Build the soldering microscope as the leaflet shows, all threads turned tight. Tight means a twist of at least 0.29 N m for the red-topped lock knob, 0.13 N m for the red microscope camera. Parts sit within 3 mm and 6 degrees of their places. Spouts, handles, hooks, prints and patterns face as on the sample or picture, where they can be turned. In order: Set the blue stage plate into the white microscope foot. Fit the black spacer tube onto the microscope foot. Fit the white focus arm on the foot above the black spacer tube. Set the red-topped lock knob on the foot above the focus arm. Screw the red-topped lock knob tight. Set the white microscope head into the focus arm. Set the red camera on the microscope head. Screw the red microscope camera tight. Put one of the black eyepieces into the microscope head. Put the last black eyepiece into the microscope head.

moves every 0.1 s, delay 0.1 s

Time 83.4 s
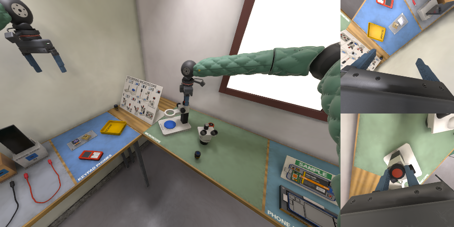C538 R527604402500600500504500400040e633524336 L359547382500600500400500500110e320519264 E500537

R501499499500500500509
hold
hold
R501498498500499500500
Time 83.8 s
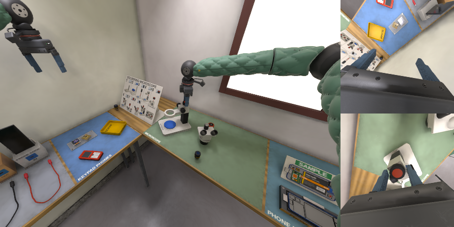C538 R527604402500600500504500400049e633524336 L359547382500600500400500500110e320519264 E500537

R501498498500489500500
R501498499500477501500e496505504
R502499499500463501500
R502498499501452500500
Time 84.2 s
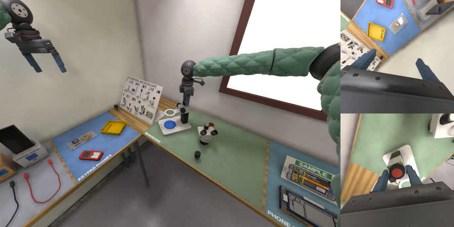C538 R527604402500600500521500402049e633524336 L359547382500600500400500500110e320519264 E500537

R501499499501448500500
R501499499500447500500
R501499499500447500500e496509505
R501499499500446500500
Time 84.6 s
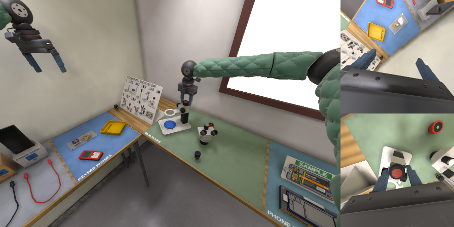C538 R527603402500600500582500442049e634529337 L359547382500600500400500500110e320518264 E500537

R501498498500446500500
R501499498500448500500
R501499499501448500500e496510505
R501499499500446500500
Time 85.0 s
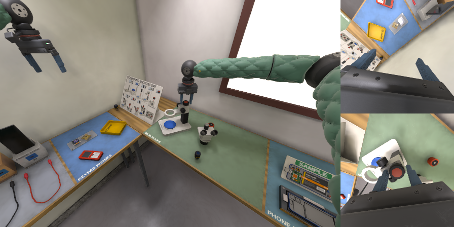C538 R527603402500600500598500519049e635532337 L359547382500600500400500500110e320519264 E500537

R501498499500447500500
R501499499500447500500e496511505
R501499499500447500500
R501498499500447500500e496507504
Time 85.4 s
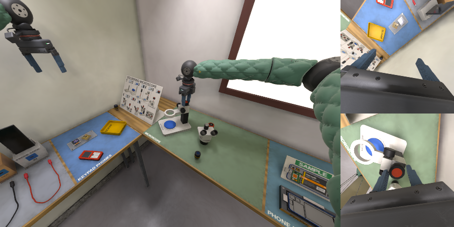C538 R527604402500600500554500584049e636535337 L359547382500600500400500500110e320519264 E500537

R501499498500447500500
R501498499500447500500
R501499499500447500500
R501499499500449500500e496508504
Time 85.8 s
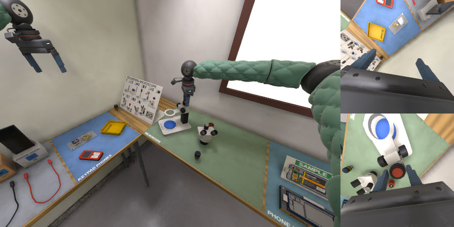C538 R527604402500600500477500597049e636538338 L359547382500600500400500500110e320519264 E500537

R501499498500457500500
R501498499500471500487
R501499499500494500500
R501499499500518501500
